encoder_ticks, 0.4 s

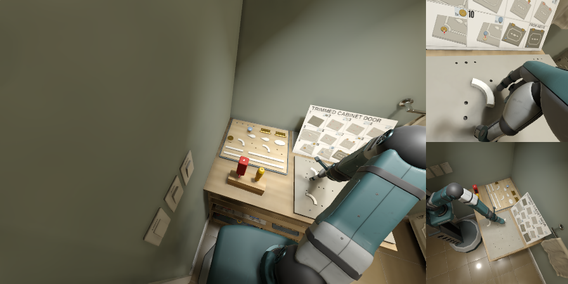R joints 28 46 111 -7 25, 545 -231 55, 6 26 -96, 66 -74 -16, 48, tips 16 4 123, 15 91 125, 6 44 74. Torso joints 691. Base. Camera 13 194 837, 60 18 -78, 28 -96 0
2372,2571,3316,1965,2332,48,16,4,123,15,91,125,6,44,74,691,0,0,2048

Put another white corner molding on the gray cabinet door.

2370,2581,3323,1947,2356,49,15,3,125,15,91,125,6,44,74,691,0,0,2048
